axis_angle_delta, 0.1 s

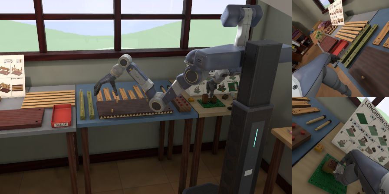R 418 -139 68, -1 -1 -100, 98 -18 -1, 16, tips 15 26 124, 15 67 125, 7 46 63, -10 43 56, -22 42 50. L 434 580 166, 0 0 -100, -50 -87 0, 96, tips 15 12 123, 21 -106 124, 4 -106 125, -13 -107 122, -28 -104 102. Base. Camera -1062 970 804, 85 -36 -39, -38 -92 3

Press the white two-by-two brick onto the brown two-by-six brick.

right position: -0.1 0.0 -0.2; rotation: -0.06 0.99 0.11 0.1; gripper: 1.9; thumb: 0.0 -0.2 0.0; index: 0.0 0.3 0.0; middle: 0.0 0.0 0.0; ring: 0.0 -0.1 0.0; little: 0.0 0.0 0.0
left position: 0.0 0.0 0.0
base: 0.0 0.0 0.0
